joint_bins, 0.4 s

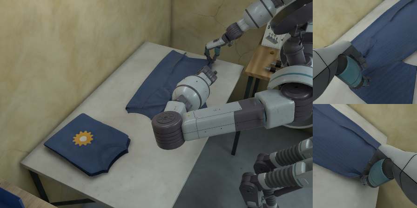R joints 3 110 -10 118 43 -22 67, 598 -494 838, 0 0 -100, 100 6 0, 0, tips 21 48 154, 25 66 155, 6 64 154. L joints 107 37 -97 129 37 -83 88, 587 -13 865, 0 0 -100, -99 17 0, 28, tips 21 -34 153, 30 -83 155, 6 -83 155. Torso joints 420. Base. Camera 142 1228 1989, 34 -67 -66, -90 -44 -1

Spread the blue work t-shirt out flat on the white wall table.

99 136 156 115 137 132 127 1 128 128 128 128 128 128 128 128 128 128 128 128 128 128 128 128 61 128 128 128 128 128 128 128 128 128 128 105 128 128
